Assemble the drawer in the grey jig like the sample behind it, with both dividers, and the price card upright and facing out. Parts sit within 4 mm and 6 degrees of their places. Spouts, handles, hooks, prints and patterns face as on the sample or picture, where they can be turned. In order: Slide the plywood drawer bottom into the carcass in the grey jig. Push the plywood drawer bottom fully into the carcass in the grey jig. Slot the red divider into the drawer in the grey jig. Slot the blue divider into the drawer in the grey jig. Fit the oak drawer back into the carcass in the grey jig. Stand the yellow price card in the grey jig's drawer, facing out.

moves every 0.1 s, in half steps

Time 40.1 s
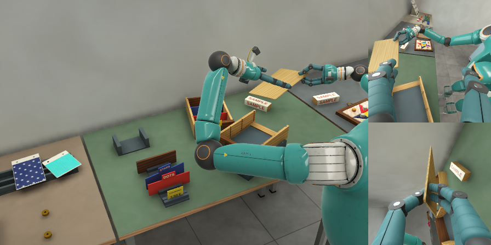C535 R627695604406518530517598494000t500491645i512505645m488506645e715707524 L574653525584545529538488408126t500575645i512426647m488426647e512677453

R536534433501470503500e522524470
R526536437500474500500e515522472
R510536448500482500500
R498532460500488500500
R492528473
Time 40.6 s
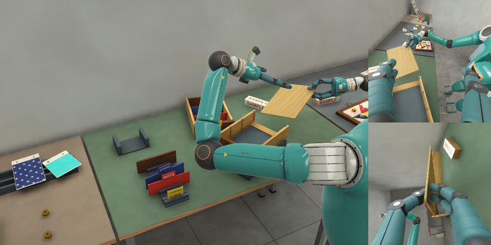C535 R633705588402518511517598499000t500491644i512505645m488506645e720713516 L574653525584545529538488408126t500575645i512426647m488426647e512677453

R491518485499498502500
R493508495
hold
hold
hold
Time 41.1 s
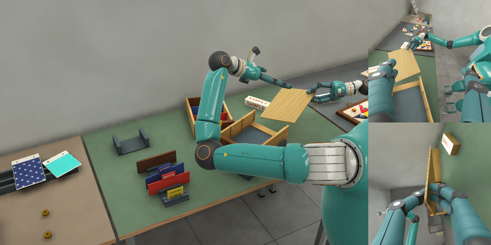C535 R631707586402517510517599498000t500491644i512505645m488506645e719714515 L574653525584545529538488408126t500575645i512426647m488426647e512677453

R496504500
R488508497
R482512496
R479516497
R481518498500502500500
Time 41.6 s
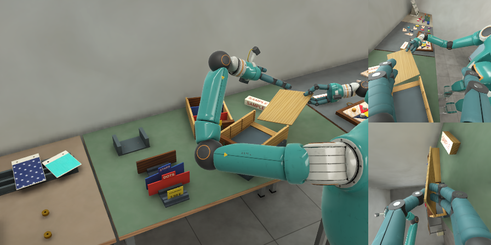C535 R628710586402517510517599498000t500491644i512505645m488506645e717716515 L574653525584545529538488408126t500575645i512426647m488426647e512677453

R487518501
R495522502
R500526504t500530478i500487495
R503530503500498500500
R505530502
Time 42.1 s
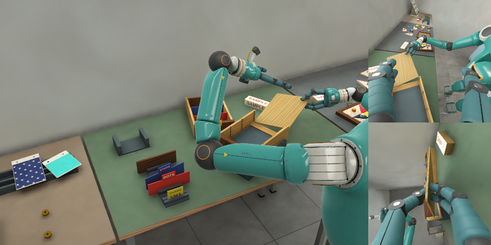C535 R626717587402518510518598499000t500491644i512506646m488506645e715717514 L574653525584545529538488408126t500575645i512426647m488426647e512677453

R504528500
R503524499
R501520498
R501518498
R502516496499502502500
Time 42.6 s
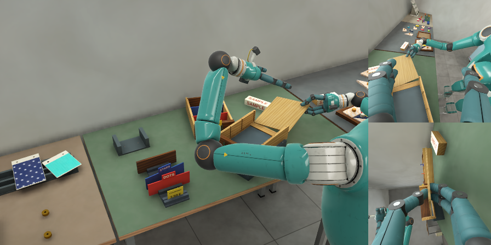C535 R627723586402518510518598499000t500492644i512506646m488506646e714719512 L574653525584545529538488408126t500575645i512426647m488426647e512677453

R502514496
R500514496498502499500t500529479i500485493
R500514496498504499500
R501512494497504501500
R499510493497504501500
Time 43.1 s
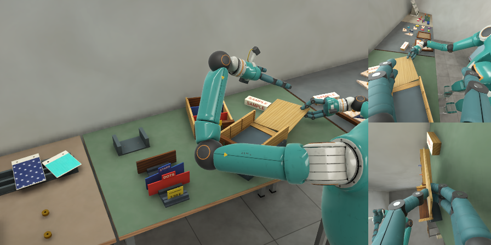C535 R627727585402518513517598497000t500492644i512506646m488507646e714721510 L574653525584545529538488408126t500575645i512426647m488426647e512677453

R499508493
R500506496500502500500
R501502498500502500500
hold
hold
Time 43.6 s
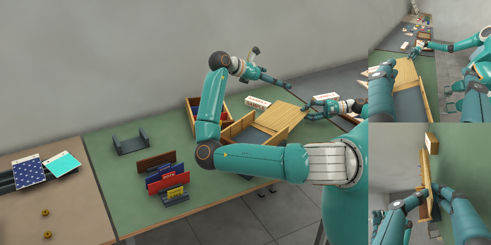C535 R627729584403518514517598496000t500492643i512506646m488507646e715722508 L574653525584545529538488408126t500575645i512426647m488426647e512677453

R500500500
hold
hold
R500500500
R500502500502502501500
R502502501
R502502501
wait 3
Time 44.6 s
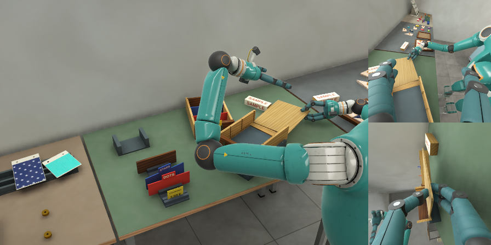C535 R628729584403517515517598496000t500492643i512507646m488507646e715722507 L574653525584545529538488408126t500575645i512426647m488426647e512677453

R500504500t500528481i500484493m500482492
R498506499
R498506499
R498504499
hold
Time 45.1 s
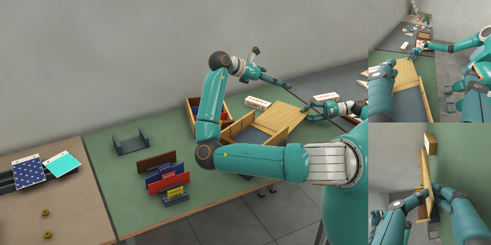C535 R627730584403517515517598497000t500492643i512507646m488507646e715723507 L574653525584545529538488408126t500575645i512426647m488426647e512677453

R499502497500502500500
R498502495
R499500493
R500500491499502502500
R500500491499504502500
